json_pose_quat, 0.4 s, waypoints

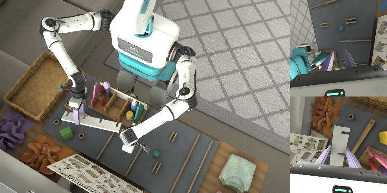R 544 -104 163, 36 11 -93, -89 -27 -37, 59. L 505 220 194, -31 -2 -95, 95 7 -31, 40. Base. Camera 904 443 1583, -40 -20 -89, -49 87 3
{"right": {"position": [0.544, -0.104, 0.163], "rotation": [0.151, -0.790, 0.584, -0.114], "gripper": 0.059}, "left": {"position": [0.505, 0.220, 0.194], "rotation": [0.107, -0.673, -0.723, 0.116], "gripper": 0.040}, "base": [0.000, 0.000, 0.000]}

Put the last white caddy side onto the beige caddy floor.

{"right": {"position": [0.540, 0.002, 0.184], "rotation": [0.354, -0.806, 0.436, -0.188], "gripper": 0.047}, "left": {"position": [0.525, 0.150, 0.234], "rotation": [0.122, -0.476, -0.843, 0.220]}}
